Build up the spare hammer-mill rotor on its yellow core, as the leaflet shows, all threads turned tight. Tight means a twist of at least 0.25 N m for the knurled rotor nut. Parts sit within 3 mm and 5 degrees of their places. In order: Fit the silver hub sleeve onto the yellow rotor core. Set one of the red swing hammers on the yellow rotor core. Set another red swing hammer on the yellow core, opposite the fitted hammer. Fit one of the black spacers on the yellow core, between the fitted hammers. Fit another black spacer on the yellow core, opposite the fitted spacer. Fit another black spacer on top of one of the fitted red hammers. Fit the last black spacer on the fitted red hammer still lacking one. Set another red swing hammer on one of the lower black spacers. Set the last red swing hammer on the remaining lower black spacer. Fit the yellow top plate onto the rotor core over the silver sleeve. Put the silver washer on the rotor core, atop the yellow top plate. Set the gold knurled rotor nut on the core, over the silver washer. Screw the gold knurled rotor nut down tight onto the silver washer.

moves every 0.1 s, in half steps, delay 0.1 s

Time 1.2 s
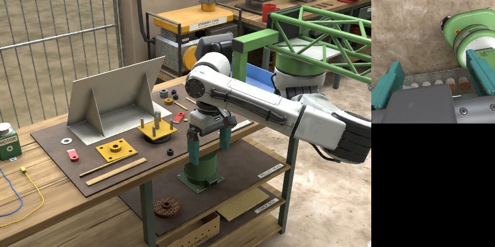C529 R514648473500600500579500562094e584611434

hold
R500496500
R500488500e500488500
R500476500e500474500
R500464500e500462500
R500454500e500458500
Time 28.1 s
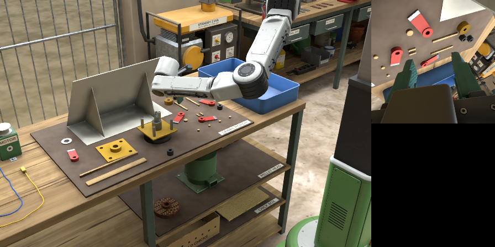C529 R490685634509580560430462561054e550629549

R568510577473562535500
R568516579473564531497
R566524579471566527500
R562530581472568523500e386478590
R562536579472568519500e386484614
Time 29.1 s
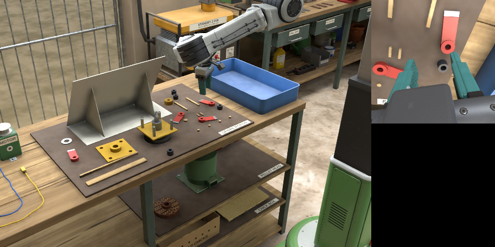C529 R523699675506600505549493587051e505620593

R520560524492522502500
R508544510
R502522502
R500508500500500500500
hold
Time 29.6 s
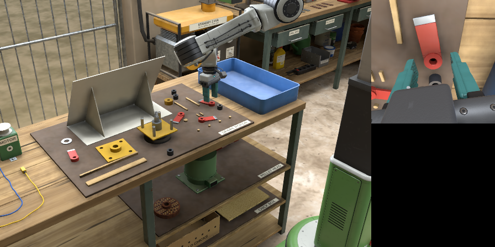C529 R528712681505600496565500576051e503627608

hold
hold
R502512498
R502526496
R502530496e504510502
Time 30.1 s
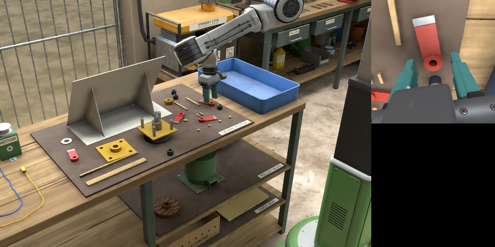C529 R528715681505600496565500576051e504628608

R502524498
hold
R500504500
hold
R500500500500500500468
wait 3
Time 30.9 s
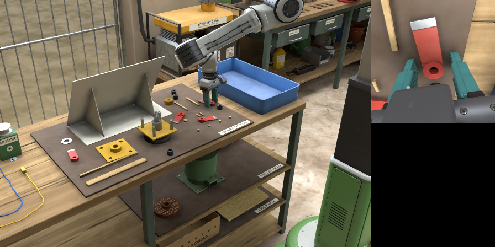C529 R528719680505600496565500576051e504629609

hold
hold
hold
hold
hold
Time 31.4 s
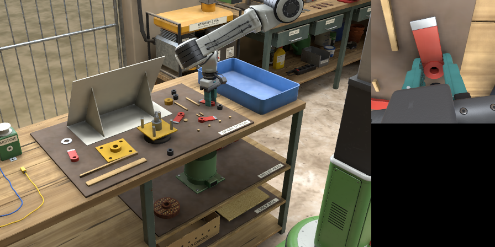C529 R528719680505600496565500576030e504629609

hold
R500476500
R500450498
R494424490500494500500
R486412480500486500500
R467418455500468502500e497450438
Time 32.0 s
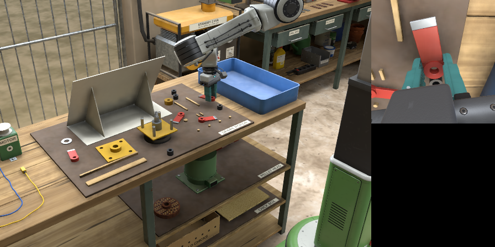C529 R527707679505600496562500578030e502623604

R451434433498452502500e510454412
R444448419498444502500e524462398
R442454415500440504500e534466399
R440458415500438504500
R438462413498438504500
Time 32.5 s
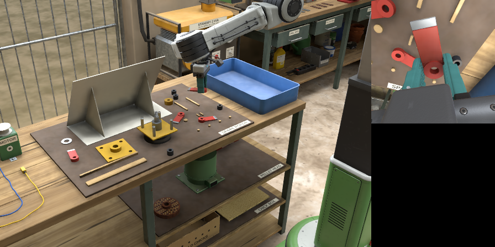C529 R516693663504600497527501596030e507614584

R438470411498438502500
R436478409500436502500
R436486409500434502500e555488429
R434490409500434504500e551488441
R434492409500434504500e547492453
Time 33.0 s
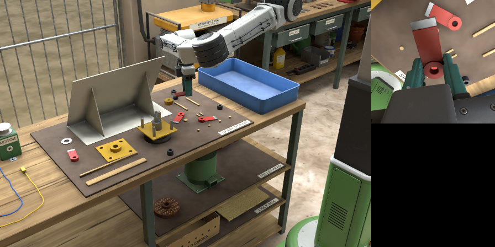C529 R498686637503600499464502593030e523609560

R434494409500434502500e545494457
R434494409500432502500
R434496409500430502500
R432498411500430502500
R432502413500432502500e520506486
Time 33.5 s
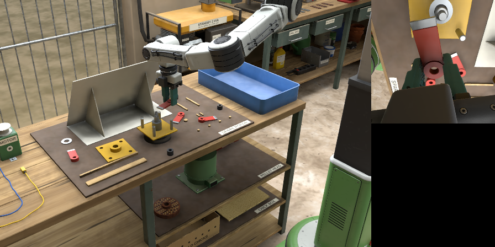C529 R480684613502600501416501554030e533610551

R442520425500440502500e512512494
R455536439500452502500e506522502
R473544465500470502500e504526506
R488538486e502520506
R498524498
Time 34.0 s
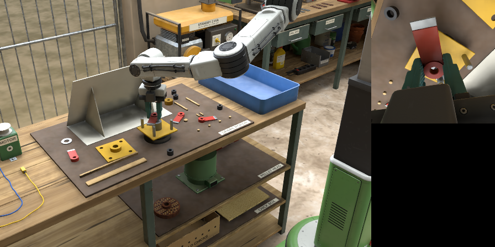C529 R468692598500600502401500514030e535614552

hold
R502498500500500500500
hold
hold
R498504490500500498500
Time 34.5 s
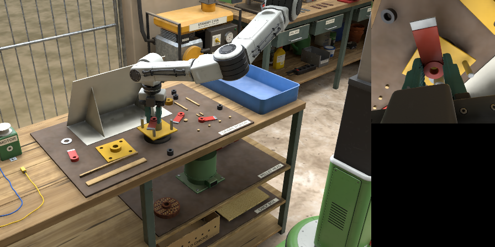C529 R468694597500600502401500515030e535615552

R496512480
R498520482502498498500
R500522492
R502528500500500500500
R500532502
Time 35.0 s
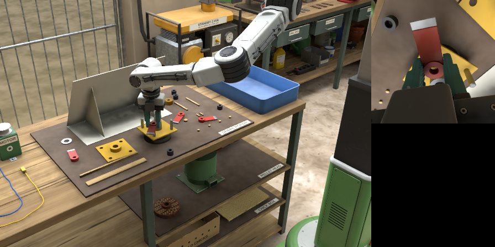C529 R468698594501600503401501514030e536617552

R500538502
R500540500e496518510
R502534500e496512508
R502520500
R500508500
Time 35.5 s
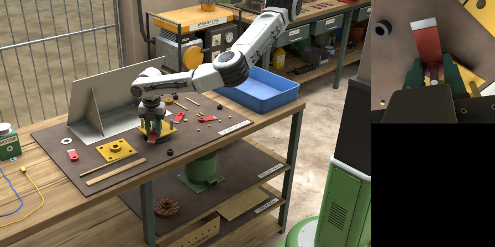C529 R468707595501600502401501514030e535622554

hold
hold
hold
R502500500500500500514
hold
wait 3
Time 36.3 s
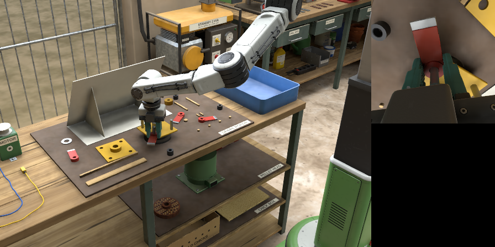C529 R468709594501600503401501514032e535623555

hold
hold
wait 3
R500478500
R500452500
R502424502
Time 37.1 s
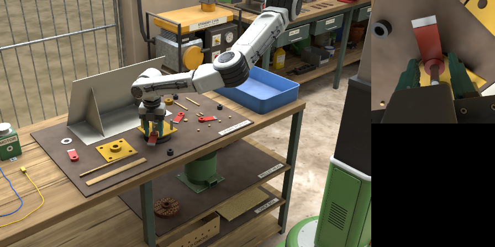C529 R468704595501600502401501514044e535621553

R506410508500504500500e502448478
R527416527498516502500
R549434547498530502500
R567464563498540502500
R575490572498546502500e504490494
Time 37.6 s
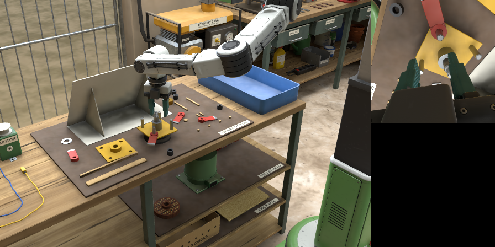C529 R475687601500600501404499528044e537611549

R580508578498548502500e498498500
R580514578498548502496e490504508
R578520576498546502500e484510514
R576526574498546502500e476512521
R576532574496546502500
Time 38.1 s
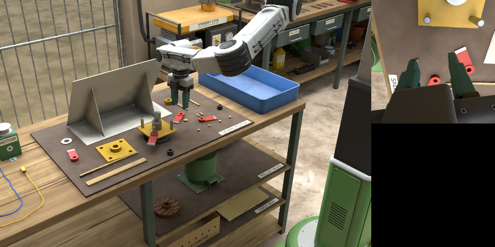C529 R495690621497600500424498565043e535611550

R574536574496544502500
R573542570498542502500
R569548563498540502500e463534549
R555560553498534502500
R537568537498524500500
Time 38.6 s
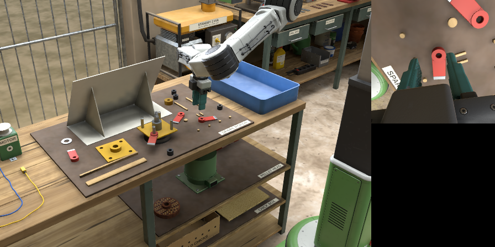C529 R514701639494600498455499589040e527618559

R522560518498512500500
R508544506
R502522502
R500508500
hold
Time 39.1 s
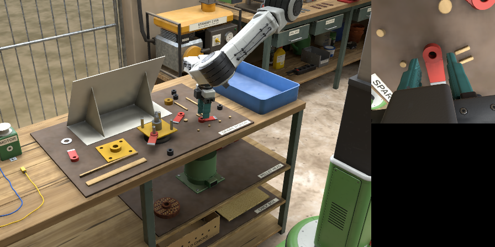C529 R518713643494600497462500593040e525626566

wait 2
R500498500500500500503
hold
R500506500
R498522500500502500500
R498530498
R500526498500502500500
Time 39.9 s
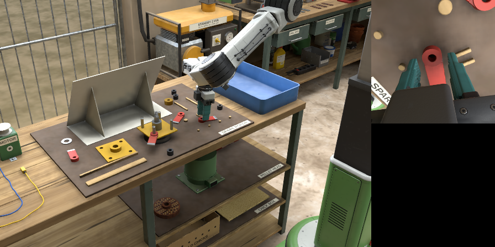C529 R517716642494600497463500593043e525628566

R500518498
R500508500
hold
hold
R500500500500500500475
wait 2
R500498500
hold
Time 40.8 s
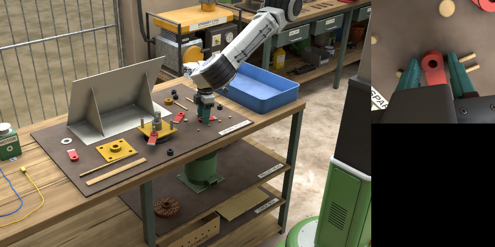C529 R517719642494600497464500593043e526629567

hold
hold
hold
hold
hold
hold
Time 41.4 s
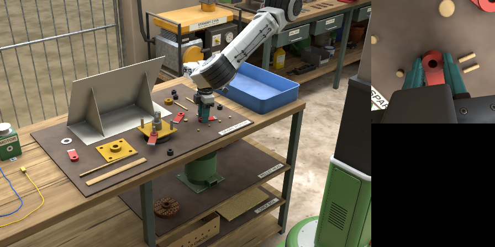C529 R517719642494600497464500593030e526629567

hold
R500476500e492482496
R500450500
R498422500
R494404498500494498500
R476398492502482498500e494448478
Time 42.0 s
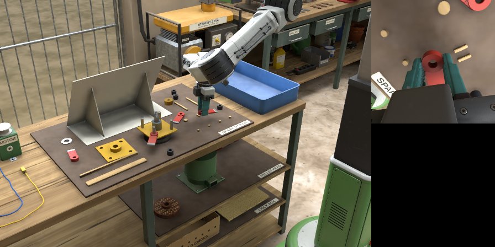C529 R517707642494600498463500593030e524624565

R454404483502468498500e500450476
R429422475504452498500e511464474
R411442470504440498500e510476480
R401464466504434498500
R395478464502430498500
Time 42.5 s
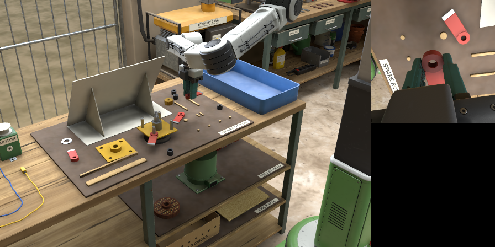C529 R498686636497600499426499567030e525613559

R393490462502428498500
R397500464502430498500e490510514
R413522470502440498500e490518518
R430544477500454500500e490526522
R460550487500472500500e496528518
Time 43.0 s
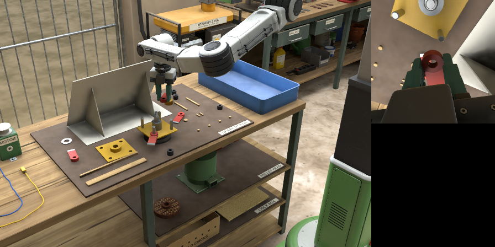C529 R474689627501600499401501517030e523618563

R486542496e500520510
R500524500e502512504
hold
R500500500
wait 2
R500510500
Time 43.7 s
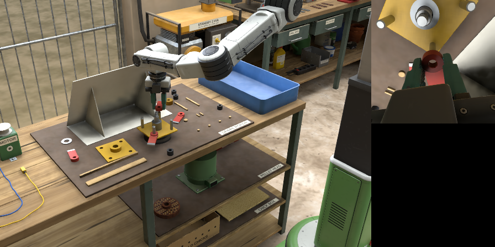C529 R472695627500600499401500512030e523621564

R500522500
R500530500
R500532500
R500540500
R500544500
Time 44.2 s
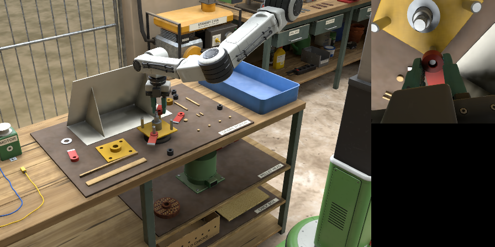C529 R472701627501600500401501512030e524624565

R500538500
R500524500
R500510500
hold
hold
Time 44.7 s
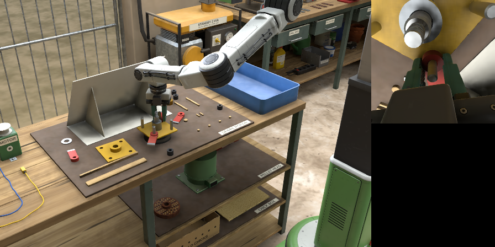C529 R472709627500600499401500512030e525629567

R500500500498500500514
Re496492500
hold
hold
hold
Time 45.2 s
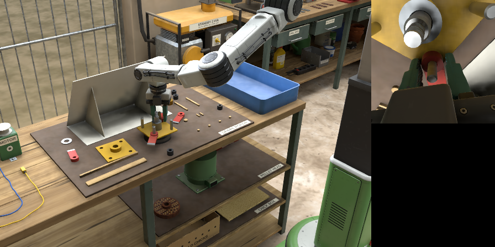C529 R472709627500600499401501512041e524628568

hold
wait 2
R500478500
R500454500
R500426498
R502412490500504500500e499452474
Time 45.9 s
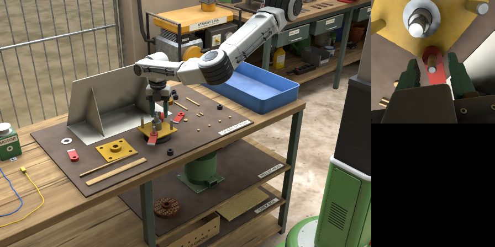C529 R472703627500600499401500512044e524626567

R509416466500520500500e511446460
R517432440500538500500e531448447
R524460416502552498500e551462439
R526486401502562498500e561470439
R528502395500566498500e567480443
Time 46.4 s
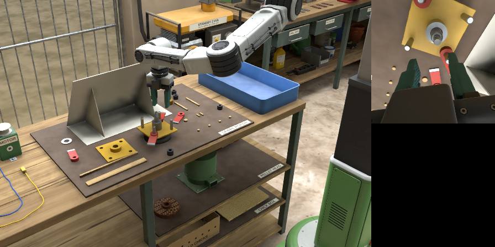C529 R475686613500600499409500541044e529614555

R528504395500566500500e569478447
R528514397500566500500e569486455
R524528398500564500500e565492463
R522554416500554500500e548510479
R517574436500542500500
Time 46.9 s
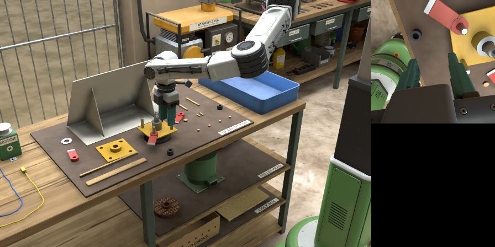C529 R482690586500600500446500584044e547609542

R511586462500526500500
R504584480500512500500
R502568494
R500544500
R500522500
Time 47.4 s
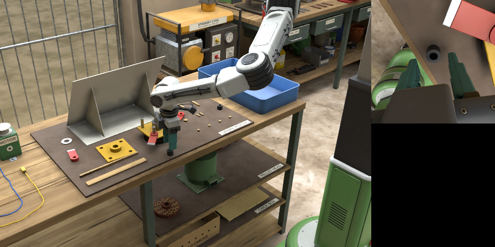C529 R484710579500600500461500592044e552619543

R500506500
hold
hold
hold
R500514500e492502504
R498528500
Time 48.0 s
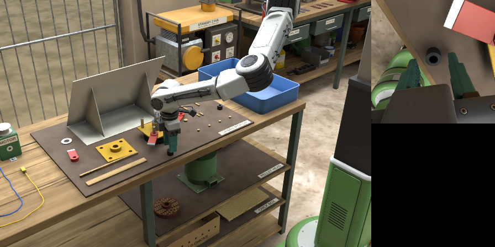C529 R484712579500600500461500592044e552621544

R498532500
R500524500
R500512500
hold
hold
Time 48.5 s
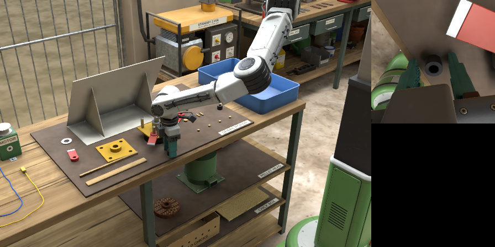C529 R484718579500600500461500592044e551624546

R502500500500500500469
hold
hold
hold
hold
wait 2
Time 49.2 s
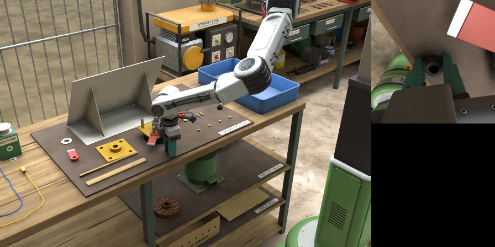C529 R484718579500600500461500592025e551624546

hold
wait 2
R500476500
R500452500
R498424500
R500406502e500444480
